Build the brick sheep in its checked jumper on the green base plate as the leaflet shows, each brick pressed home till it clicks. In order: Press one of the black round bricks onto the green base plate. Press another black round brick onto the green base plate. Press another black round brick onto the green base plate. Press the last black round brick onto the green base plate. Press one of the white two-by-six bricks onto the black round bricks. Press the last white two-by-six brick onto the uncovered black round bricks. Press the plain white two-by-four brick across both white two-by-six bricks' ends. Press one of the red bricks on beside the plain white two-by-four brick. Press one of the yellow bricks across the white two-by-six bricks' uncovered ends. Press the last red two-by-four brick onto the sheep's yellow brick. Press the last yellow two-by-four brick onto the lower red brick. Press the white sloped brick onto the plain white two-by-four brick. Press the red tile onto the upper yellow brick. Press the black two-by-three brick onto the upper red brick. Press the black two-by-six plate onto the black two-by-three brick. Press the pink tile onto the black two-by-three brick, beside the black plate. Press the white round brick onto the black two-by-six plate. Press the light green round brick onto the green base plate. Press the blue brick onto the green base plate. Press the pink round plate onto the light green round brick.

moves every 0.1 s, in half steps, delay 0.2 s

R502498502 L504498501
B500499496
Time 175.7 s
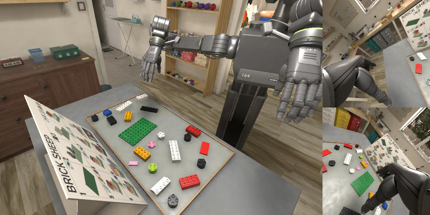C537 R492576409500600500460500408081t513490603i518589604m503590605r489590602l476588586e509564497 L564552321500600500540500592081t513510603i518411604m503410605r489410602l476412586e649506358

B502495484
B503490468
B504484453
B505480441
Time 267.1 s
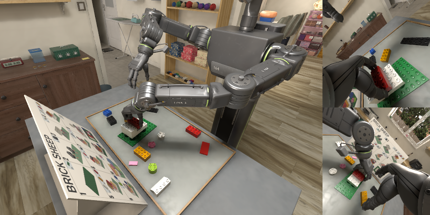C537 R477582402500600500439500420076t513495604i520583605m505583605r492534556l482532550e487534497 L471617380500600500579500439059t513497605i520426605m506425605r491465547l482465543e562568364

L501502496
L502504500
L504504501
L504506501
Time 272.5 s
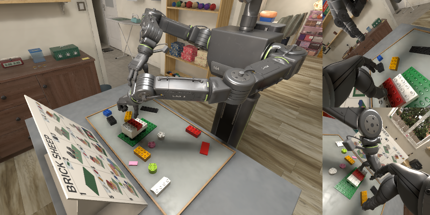C537 R476583403500600500441500419076t513495604i520583605m505583605r492534556l482532550e487535498 L468605381493600505579509440060t513497604i520424606m506424605r491467555l482467550e564563359

R455594510500452500500 L626490421499480494500e616484394
R452600513500450500500 L629494418498478492500e623486407
R452602513500448500500 L629494418498478492500e621482420
R452602513498448502500e490564490 L629496418498478492500e624486429
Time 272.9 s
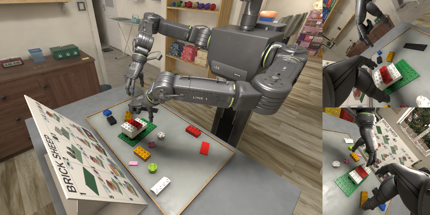C537 R470595404500600500460500408076t513495604i520583605m505583605r492534556l482532550e485542500 L485602370494600503585507448076t513505604i520417606m506416605r491467555l482467550e582560342

R453600510498448502500 L629496418498478492500e625488443
R457596508498450502500 L627496418499478494500e623488454
R467586507500458502500 L620496422499480494500
R477570505500470500500 L611496428499482494500
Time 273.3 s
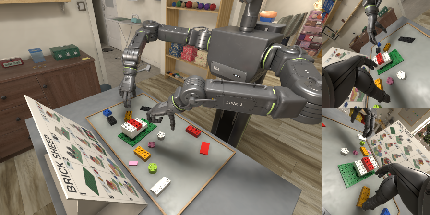C537 R461613406500600500489500401076t513495604i520583605m505583605r492534556l482532550e484552499 L507602356497600501591503460076t513505604i520417606m506416605r491467555l482467550e602558332

R487544505500482500500 L591496441499486494500
R495524503 L570498454
L545498472499494496500
hold
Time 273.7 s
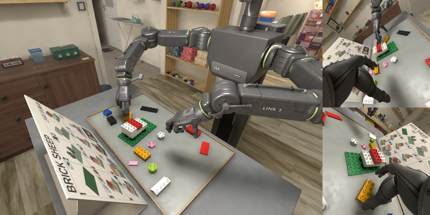C537 R458622406501600500503500400076t513495604i520583605m505583605r492534556l482532550e483558496 L522601346499600500595501467076t513505604i520417606m506416605r491467555l482467550e618557329

hold
hold
hold
hold
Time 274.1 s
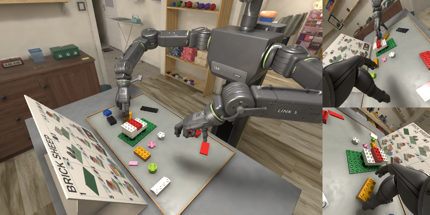C537 R458622406500600500503500400076t513495604i520583605m505583605r492534556l482532550e483559496 L525601344500600500595500469076t513505604i520417606m506416605r491467555l482467550e621557328

hold
L500500502
R504496499 L498500502
hold
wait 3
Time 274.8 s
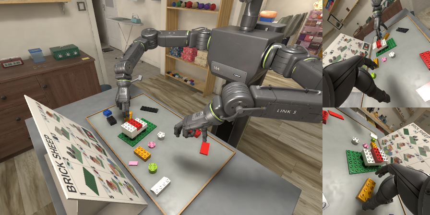C537 R458622406500600500503500400076t513495604i520583605m505583605r492534556l482532550e483559496 L524601344500600500595500469076t513505604i520417606m506416605r491467555l482467550e620557328

R500506502
R500514502
R500524500
R500530500
R500530500
R502530502t500504500i500497500m500497500
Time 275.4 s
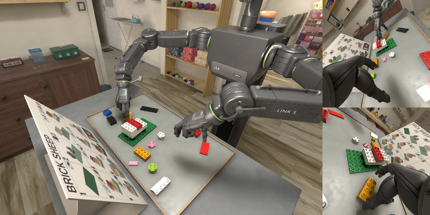C537 R458624406500600500503500400076t513495604i520583605m505583605r492534556l482532550e483560495 L524601344500600500595500469076t513505604i520417606m506416605r491467555l482467550e620557328

R502524502t500506500i500495500m500495500
R502518502i500495500m500495500
Rt500505500i500495500m500495500
Rt500506500i500495500m500495500
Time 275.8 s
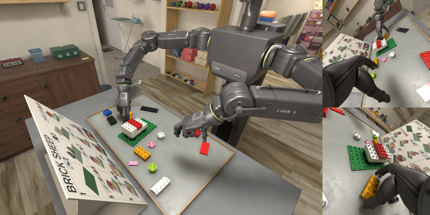C537 R458629406500600500503500400068t513499604i520579605m505580605r492534556l482532550e483562494 L524601344500600500595500469076t513505604i520417606m506416605r491467555l482467550e620557328

Rt500506500i500495500m500495500
R502500502t500501500i500499500m500499500
Rt500507501i500497501m500497500r500500499
R502496502t500515500i500494500m500494499r500500497l501501498
R502480500t501520499i500491500m500492499
R504460499498494502500t501518499
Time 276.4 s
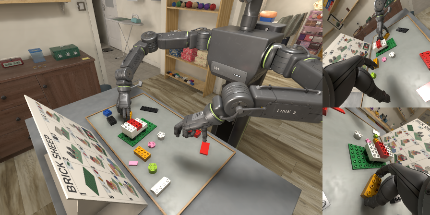C537 R458630406500600500503500400060t513503605i520576606m505576605r492534555l482533550e483563494 L524601344500600500595500469076t513505604i520417606m506416605r491467555l482467550e620557328

R509444494498480502500t501518499i499491500m500491499r500500498l500500498
R512436491500466500500r500500498e499480486
R519434483500454500500r500500498l500500498
R523436476500448500500r500500498l500500498
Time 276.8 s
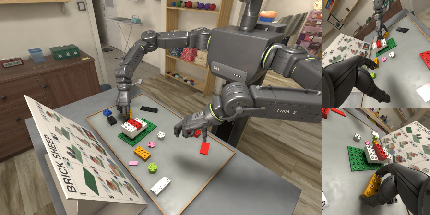C537 R458625406499600500508500400059t513504605i520575605m505575605r492534552l482533547e483561495 L524601344500600500595500469076t513505604i520417606m506416605r491467555l482467550e620557328

R530442471500446500500 L502500502
R533448464500444500500r499500498l500501498
R538458461500444500500
R541466456500446500500
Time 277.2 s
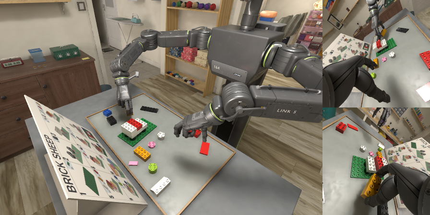C537 R462615402499600500534500406059t513504605i520575605m505575605r492534550l482533545e483559488 L524602344500600500595500469076t513505604i520417606m506416605r491467555l482467550e620557328

R545480453500446500500r500501499l500501499
R546492451502446500500
R548506450502448500500
R547518453500452500500
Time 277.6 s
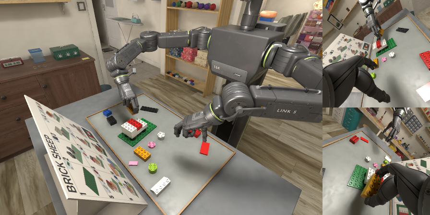C537 R469610394499600500563500422059t513504605i520575605m505575605r491535548l482535543e483559477 L525601344500600500595500469076t513505604i520417606m506416605r491467555l482467550e620557328

R538530461500466500500r500501499
R528538471e514518452
R517530484e507512468
hold
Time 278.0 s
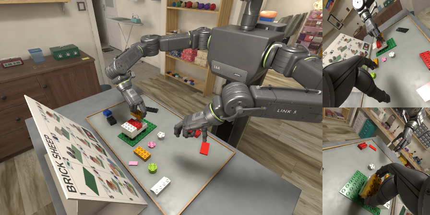C537 R474614388500600500578500437059t513504605i520575605m505575605r492535548l482535543e486562467 L525602344500600500595500469076t513505604i520417606m506416605r491467555l482467550e620557328

hold
R502500502
hold
hold
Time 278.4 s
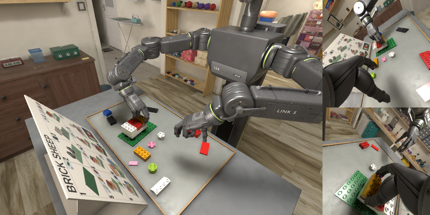C537 R476617386500600500579500438059t513504605i520575605m505575605r492536547l482535543e486563465 L525601344500600500595500469076t513505604i520417606m506416605r491467555l482467550e620557328

hold
hold
hold
R501500504
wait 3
R500500498
R499500494
R499502494
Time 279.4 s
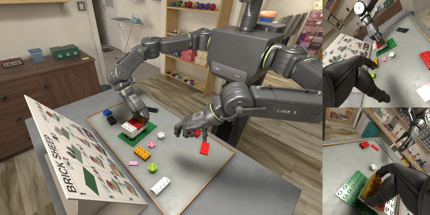C537 R476617386500600500579500438059t513504605i520575605m505575605r492536547l482535543e486563465 L525601344500600500595500469076t513505604i520417606m506416605r491467555l482467550e620557328

hold
R502504502
R502504502
R502506502
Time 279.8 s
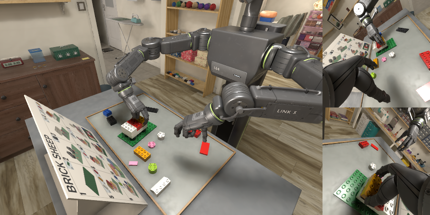C537 R475618385500600500579500438059t513504605i520575605m505575605r492536547l482535543e486563464 L525601344500600500595500469076t513505604i520417606m506416605r491467555l482467550e620557328

R500506502
R502506502
hold
hold
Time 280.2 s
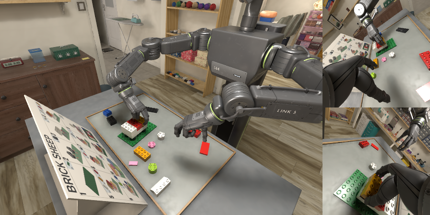C537 R475618385499600500579500438059t513504605i520575605m505575605r492536547l482535543e486564464 L525601344500600500595500469076t513505604i520417606m506416605r491467555l482467550e620557328

R500504502
hold
R500502502500498500500
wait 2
Rt501513500i500493500m499494500
R500500502t500505500i500498500m500498500
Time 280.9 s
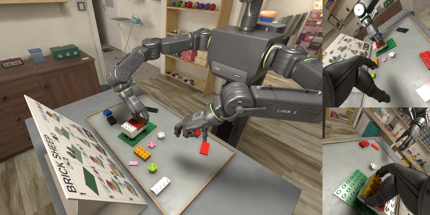C537 R475618385499600500579501439060t514503604i520576605m505576605r492536547l482535543e486564463 L525601344500600500595500469076t513505604i520417606m506416605r491467555l482467550e620557328

R500498502t500499500i500501500m500501500
Rt500499500i500501500m500501500
Rt500498500i500502500m500502500
Rt499498500i500502500m500502500
Rt499495500i500505500m500505500r500500501l500499501
R503492503t499496500i500504500r500498503l500500502
R503484503r500499505l500498504
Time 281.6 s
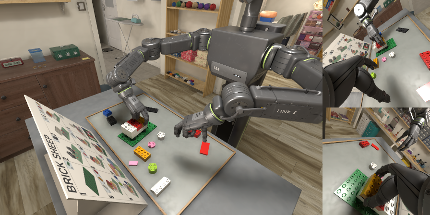C537 R475618385499600500579500439065t513500604i520578605m505578605r492536547l482535543e486564463 L525601344500600500595500469076t513505604i520417606m506416605r491467555l482467550e620557328

R503474503r500499503l500499502
R502468502t500503500i500497500m500497500r500500505l501498505
R509468496t500509500i500491500m500491500
R518470488t500502500i500499500m500499500
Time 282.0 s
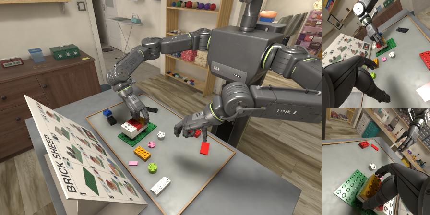C537 R475616385499600500579500439072t513497604i520581605m505582605r492534552l482533546e486562464 L525601344500600500595500469076t513505604i520417606m506416605r491467555l482467550e620557328

R529478481t500508500i500496500m500496500l500501500
R534488476t500503500i500496500m500496500l500501500
R532500478t500504500i500495500
R527510482t500501500i500499500m500499500e506502482
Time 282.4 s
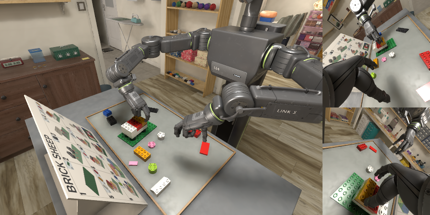C537 R478612383499600500579500439059t513504605i520576605m505576605r492534555l482533550e486561463 L525601344500600500595500469076t513505604i520417606m506416605r491467555l482467550e620557328

R518516490t500508500i500497500m500497500e505504487
R511520495t500501500i500498500m500498500
R506524499t500503500i500497500m500497500
R504528501t500498500i500499500m500499500
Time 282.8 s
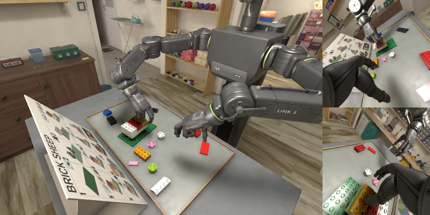C537 R482613380499600500579500439050t513509605i520571605m505572605r492534555l482533550e487561461 L525601344500600500595500469076t513505604i520417606m506416605r491467555l482467550e620557328

R502528502
R502530502i500501500
R500534502
R498536500
